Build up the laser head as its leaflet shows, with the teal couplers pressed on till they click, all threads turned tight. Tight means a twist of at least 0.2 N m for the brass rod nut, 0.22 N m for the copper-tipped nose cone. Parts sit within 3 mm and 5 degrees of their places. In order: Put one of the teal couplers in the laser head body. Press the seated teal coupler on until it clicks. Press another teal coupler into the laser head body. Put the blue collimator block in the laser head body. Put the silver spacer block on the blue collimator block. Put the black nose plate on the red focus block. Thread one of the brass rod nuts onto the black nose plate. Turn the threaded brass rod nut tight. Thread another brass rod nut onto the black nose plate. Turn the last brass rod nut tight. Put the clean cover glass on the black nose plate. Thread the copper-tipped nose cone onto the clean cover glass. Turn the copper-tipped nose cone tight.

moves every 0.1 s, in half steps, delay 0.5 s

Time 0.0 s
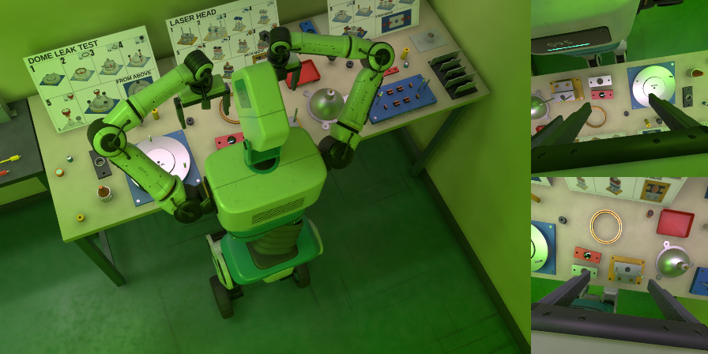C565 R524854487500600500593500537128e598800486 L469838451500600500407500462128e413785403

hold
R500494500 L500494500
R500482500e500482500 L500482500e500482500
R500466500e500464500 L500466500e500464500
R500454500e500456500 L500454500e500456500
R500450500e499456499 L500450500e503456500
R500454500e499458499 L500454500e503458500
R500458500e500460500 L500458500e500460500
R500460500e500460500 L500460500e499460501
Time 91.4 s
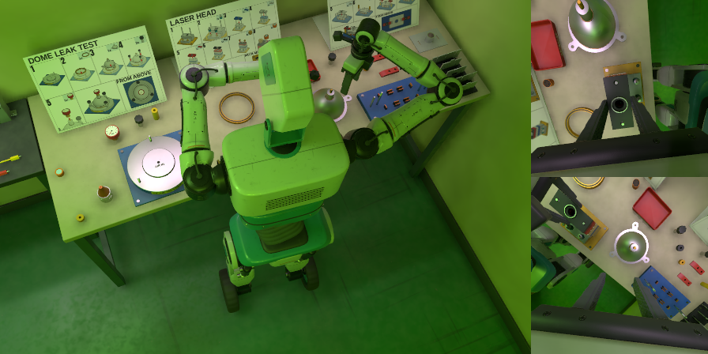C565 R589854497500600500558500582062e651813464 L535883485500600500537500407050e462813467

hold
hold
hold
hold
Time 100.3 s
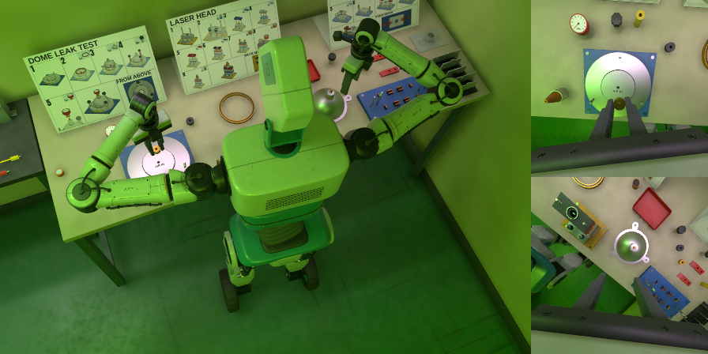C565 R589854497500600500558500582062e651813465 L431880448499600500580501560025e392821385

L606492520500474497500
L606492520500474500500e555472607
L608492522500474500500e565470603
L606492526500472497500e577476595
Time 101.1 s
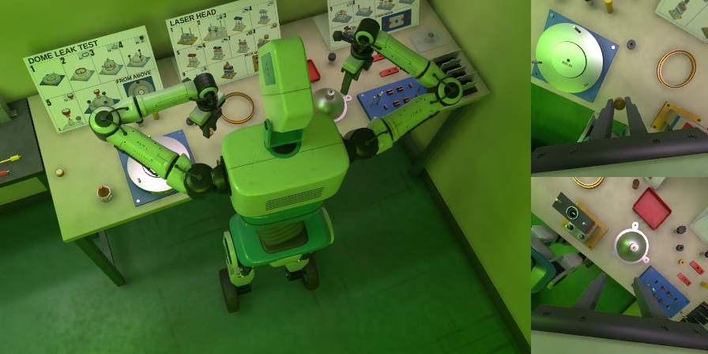C565 R589854497500600500558500582062e651813465 L476876463499600500551501586025e407811435

L601492536501470499500
L600492537501472499500
L591492537501474499500
L569494530501478499500
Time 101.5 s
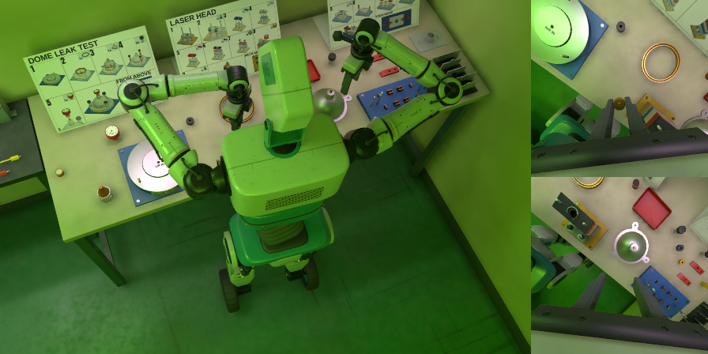C565 R589854497500600500558500582062e651813465 L499875469499600499531501595025e426806453

L544496520503486497500
L519498510
L504498504501498499500
hold
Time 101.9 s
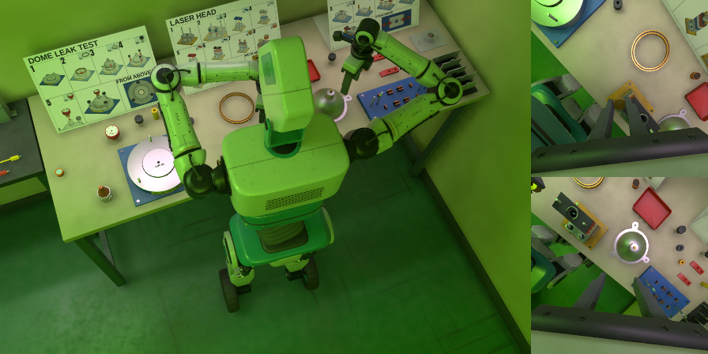C565 R589854497500600500558500582062e651813465 L521873477499600499510501599025e448804463

hold
L494506502
L487512503
L487512503
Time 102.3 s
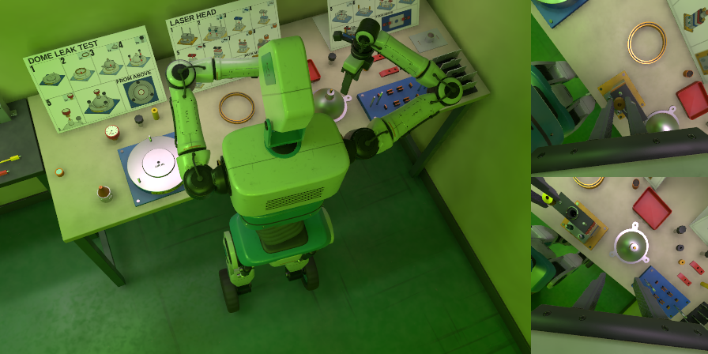C565 R589854497500600500558500582062e651813465 L527872479500600500504500600025e453803464

L490510504
L494512502
L499514501
L500516500
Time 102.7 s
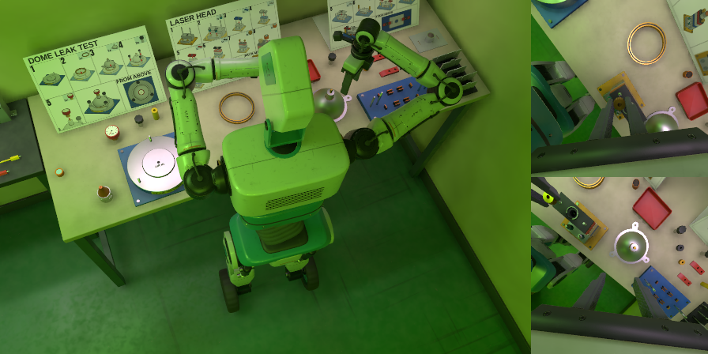C565 R589854497500600500558500582062e651813464 L526874480500600500504500600025e452804464

L500516500
L500514500
L500512500
L500508500
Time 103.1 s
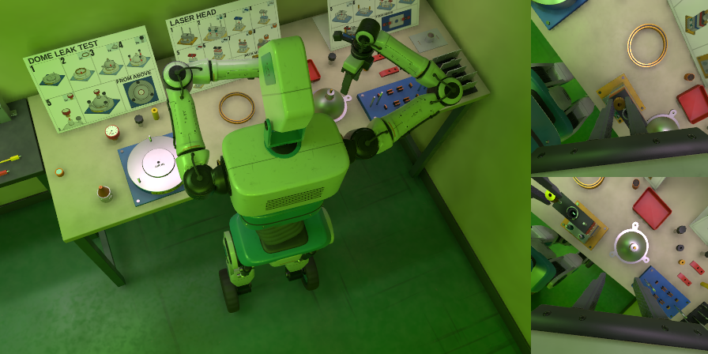C565 R589854497500600500558500582062e651813464 L524876481500600500504500600025e451805464

hold
hold
L500502500500526500500
L500502500500556500500
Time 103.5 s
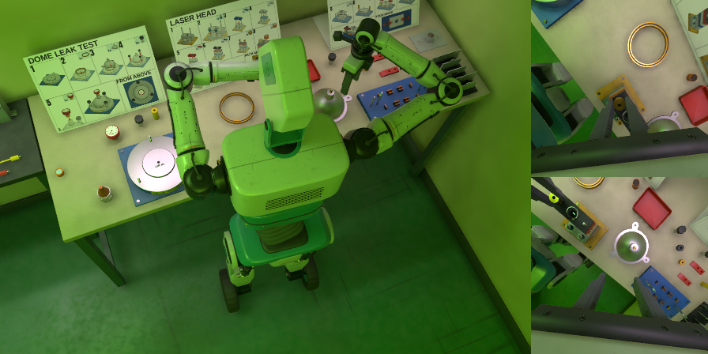C565 R589854497500600500558500582062e651813464 L524880481500600500504500600025e451807464

L500502500500582500500
L500502500500600500500
L500502500499610501500
L500502500500610500500
L500502500500610500500
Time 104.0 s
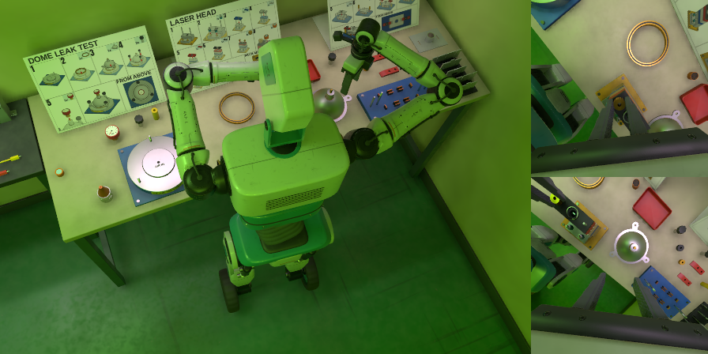C565 R589854497500600500558500582062e651813464 L524880481500600500517500599025e451808465

L500502500500610500500
L500502500500610500500
L500502500500610500500
L499502501500610500500
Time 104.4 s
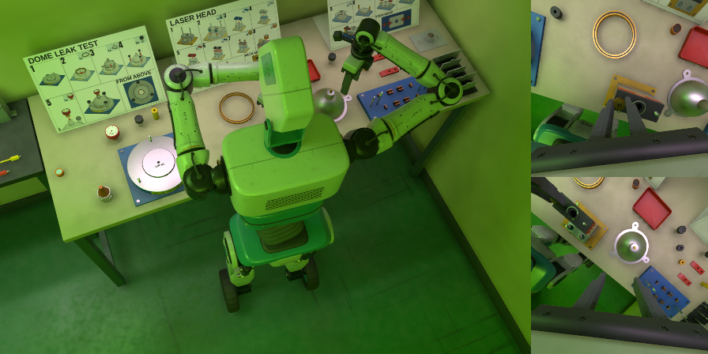C565 R589854497500600500558500582062e651813464 L524880481500600500585500553025e451811465

L499500501500610500500
L499500501500608500500
L499500501500608500500
L499500501500608500500
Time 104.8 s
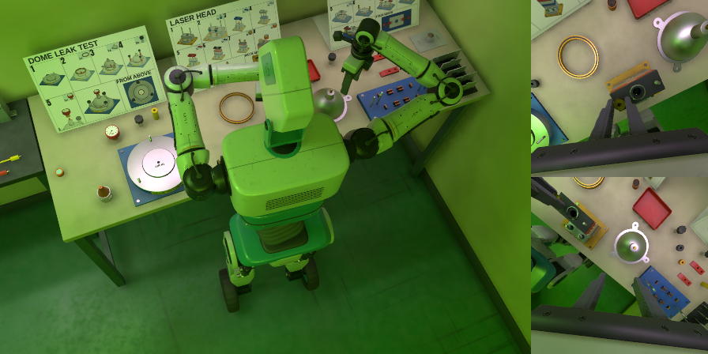C565 R589854497500600500558500582062e651813464 L524880481500600500598500483025e451813466

L499500501500610500500
L499500501500610500500
L499500501501608501500
L499500501501608501500
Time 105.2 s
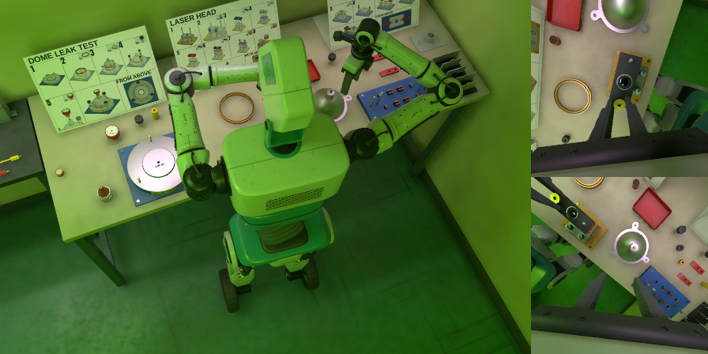C565 R589854497500600500558500582062e651813464 L524880481500600500554500416025e451816466

L499500501500610500500
L499500501500610500500
L499500501500608500500
L499500501500608500500
